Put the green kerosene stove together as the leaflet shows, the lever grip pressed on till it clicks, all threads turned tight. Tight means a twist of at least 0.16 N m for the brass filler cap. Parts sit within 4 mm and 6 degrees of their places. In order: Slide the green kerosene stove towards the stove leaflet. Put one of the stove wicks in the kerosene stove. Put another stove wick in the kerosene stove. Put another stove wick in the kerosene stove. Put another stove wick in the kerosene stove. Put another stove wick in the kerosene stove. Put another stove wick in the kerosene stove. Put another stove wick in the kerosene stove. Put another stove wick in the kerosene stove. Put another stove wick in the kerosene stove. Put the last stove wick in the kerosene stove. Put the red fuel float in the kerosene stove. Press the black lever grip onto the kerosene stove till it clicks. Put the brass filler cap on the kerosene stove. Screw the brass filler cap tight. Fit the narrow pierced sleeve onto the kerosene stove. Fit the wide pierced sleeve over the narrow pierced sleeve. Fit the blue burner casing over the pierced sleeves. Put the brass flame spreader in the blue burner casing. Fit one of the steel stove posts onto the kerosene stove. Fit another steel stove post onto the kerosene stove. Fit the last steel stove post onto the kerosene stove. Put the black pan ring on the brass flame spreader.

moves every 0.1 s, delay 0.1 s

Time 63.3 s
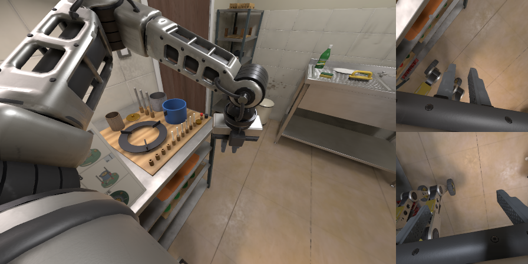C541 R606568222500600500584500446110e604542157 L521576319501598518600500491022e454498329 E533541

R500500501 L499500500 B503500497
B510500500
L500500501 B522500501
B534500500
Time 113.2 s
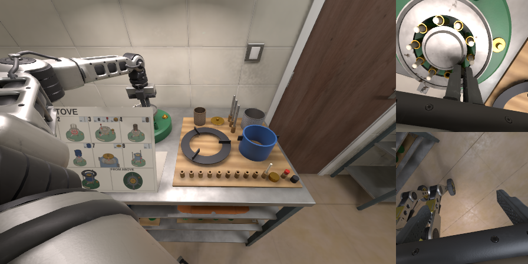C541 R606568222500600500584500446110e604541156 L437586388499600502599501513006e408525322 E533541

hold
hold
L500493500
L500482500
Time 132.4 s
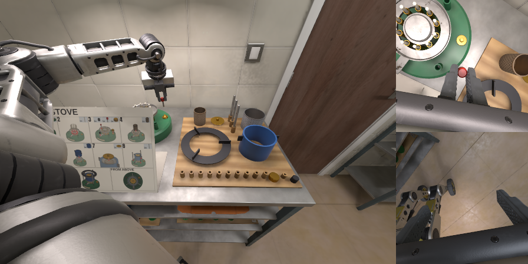C541 R606568222500600500584500446110e604541156 L455568386490594533596500529015e407521320 E533541

L450495526500483500500
L451497526501483501500
L453501525501482501500
L455505523500481500500
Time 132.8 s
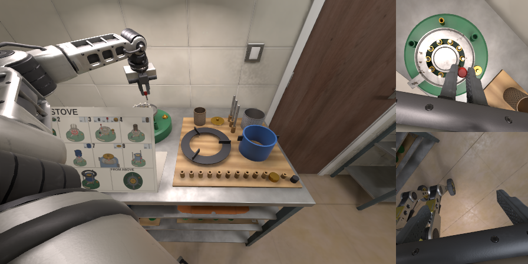C541 R606568222500600500584500446110e604541156 L434566397483594529586500552015e407522320 E533541

L459510521500482500500
L463516519501485501500e514499510
L468527518501491501500
L473535516
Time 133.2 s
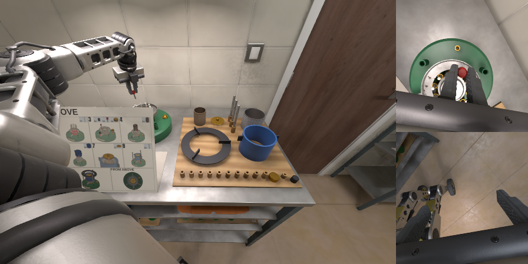C541 R606568222500600500584500446110e604541156 L416570406476594523570500572015e412522323 E533541

L483537510
L493531505
L499518502
L500506500
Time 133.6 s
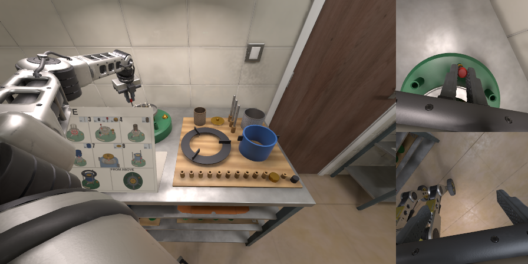C541 R606568222500600500584500446110e604541156 L408584411475594523567500574015e416526326 E533541

hold
hold
L500506499
L500512499500500501500
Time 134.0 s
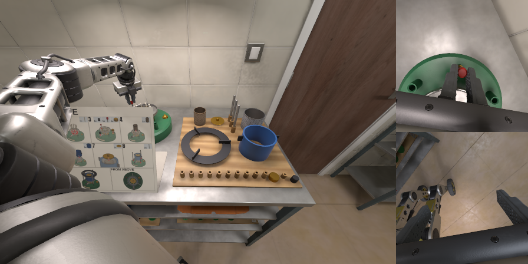C541 R606568222500600500584500446110e604541156 L408586411475594523568500574015e416527326 E533541

L500516499
L501516500
L501515500
L500512500
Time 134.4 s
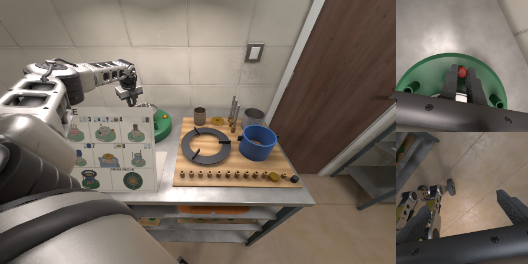C541 R606568222500600500584500446110e604541156 L408592411474594523568501574015e416529327 E533541

L500507500
L500502500
hold
hold
L500500500500500500513
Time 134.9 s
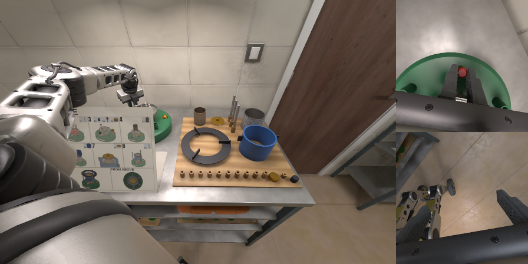C541 R606568222500600500584500446110e604541156 L408595411474594523568501574015e417530327 E533541

hold
hold
hold
L500493500
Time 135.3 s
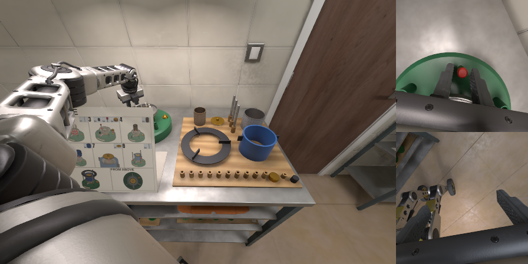C541 R606568222500600500584500446110e604541156 L408595411474594523568501574028e417530327 E533541

L500482500
L505470497
L514462493
L526463487499500499500
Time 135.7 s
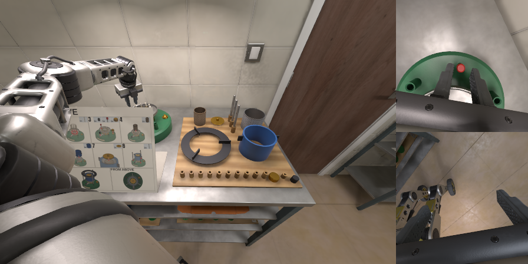C541 R606568222500600500584500446110e604541156 L409586410474594523568500574028e415528326 E533541

L536472480497499497500
L544483476496498496500
L548491474495497494500e498493497
L549497473494497494500
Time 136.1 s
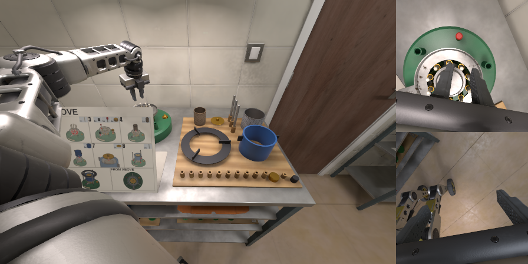C541 R606568222500600500584500446110e604541156 L425575401478595520566500575028e411523323 E533541

L550501473494498494500
L550504473495498494505
L549505473495498495500
L549505474495498495500
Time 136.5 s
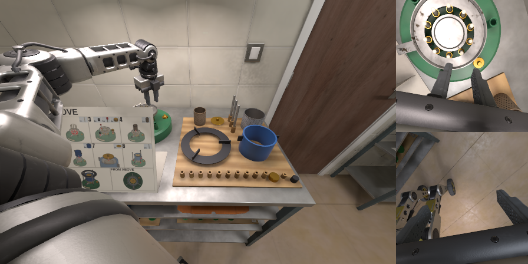C541 R606568222500600500584500446110e604541156 L446576390485598512564500577033e412522324 E533541

L550505474496498495500e512495506
L549505474496498495500
L548505473496498494500
L549505474496498494500
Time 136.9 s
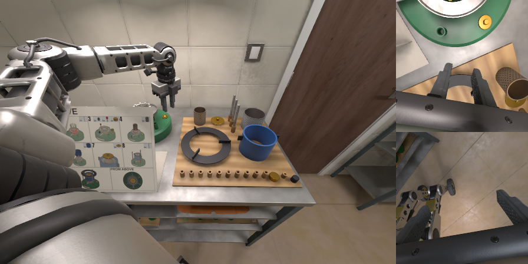C541 R606567222500600500584500446110e604541156 L467577379492599506561500579033e417520327 E533541

L549505474496498495500
L549504474496498495500
L549505474496498495500
L549505474496498494500
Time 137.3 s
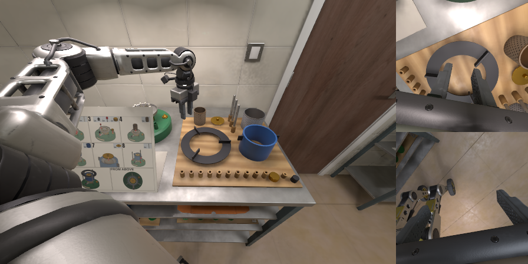C541 R606567222500600500584500446110e604541156 L488579368499600500559500581033e425520330 E533541

L549505474496498494500e526498508
L549504474496498494500
L549504474496498495500
L549505474497498495500
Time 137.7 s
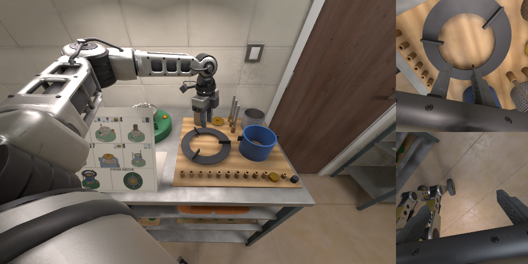C541 R606568222500600500584500446110e604541156 L509582356507600495556500583033e436520334 E533541

L549504474497498494500
L549504474496498494500
L549504475496498494500
L549505474497498495500
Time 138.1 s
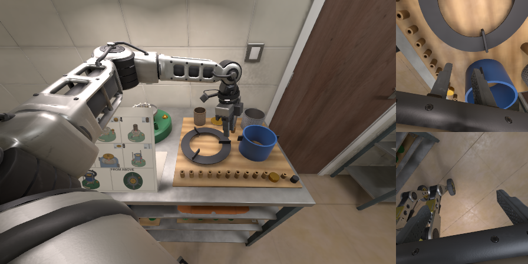C541 R606568222500600500584500446110e604541156 L530584345515598490554501584033e450522336 E533541

L549504474497498495500e535501497
L549504474497498494500
L549504475497498494500
L548506474497498494500
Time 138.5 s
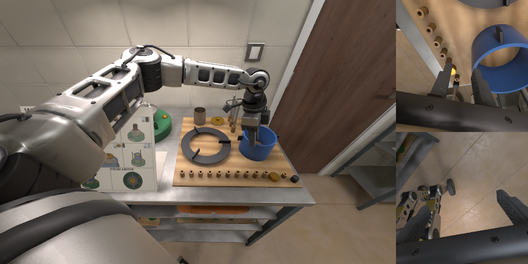C541 R606567222500600500584500446110e604541156 L551585334523596486551500586033e465523335 E533541

L548508475497497493500
L548511475496497492500
L548513475496497492500
L545519477497498493500
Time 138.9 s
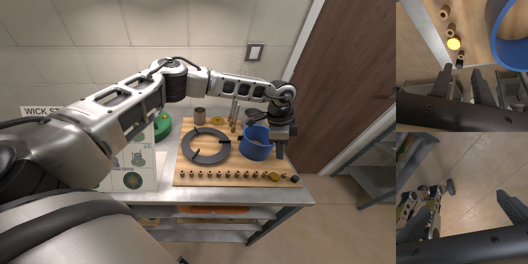C541 R606567222500600500584500446110e604541156 L572589323533593482548500588033e481528331 E533541

L539527480498499496500
L529531485
L517530491
L507522497
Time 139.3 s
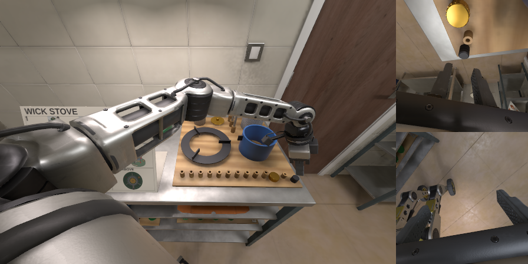C541 R606567222500600500584500446110e604541156 L587600315537591480547501588033e494536323 E533541

L501511500
hold
hold
hold
L500508501
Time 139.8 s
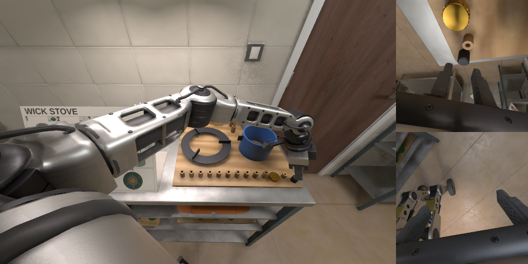C541 R606567222500600500584500446110e604541156 L588604315538590480547500588033e497540321 E533541

L500516501
L500519500
L500516500
L500510500
